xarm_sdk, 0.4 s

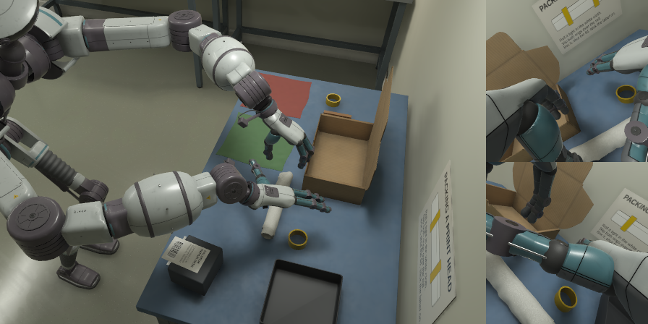R 1000 -105 943, 16 9 -98, 92 34 18, 119, tips 154 1 39, 38 177 119, 6 190 125. L 968 64 1008, 0 -1 -100, -100 0 0, 80, tips 21 -8 153, 30 -108 155, 6 -108 155. Base. Camera 1096 -807 1939, -20 65 -74, 96 29 0
right.set_servo_cartesian([999.8, -104.6, 943.1, 169.7, -1.5, 110.6])
right.set_gripper_position(850)
right.move_thumb(154.0, 1.1, 38.9)
right.move_index(37.7, 177.1, 119.3)
right.move_middle(6.0, 189.5, 125.4)
left.set_servo_cartesian([968.0, 64.2, 1008.4, -179.9, -0.4, -90.0])
left.set_gripper_position(572)
left.move_thumb(21.2, -7.9, 153.2)
left.move_index(29.6, -108.4, 154.8)
left.move_middle(5.9, -108.3, 154.6)
base.move(0.0, 0.0, 0.0)

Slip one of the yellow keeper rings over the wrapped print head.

right.set_servo_cartesian([1035.5, -117.6, 965.6, 175.4, 0.3, 119.5])
right.move_thumb(154.4, 1.3, 38.0)
right.move_index(37.3, 176.5, 120.3)
right.move_middle(6.0, 189.4, 125.5)
left.set_servo_cartesian([968.6, 64.5, 1008.0, -179.9, -0.5, -89.9])
left.set_gripper_position(575)
left.move_thumb(21.4, -7.5, 153.2)
left.move_index(29.6, -108.6, 154.8)
left.move_middle(5.9, -107.6, 154.1)
base.move(0.1, 0.1, 0.0)
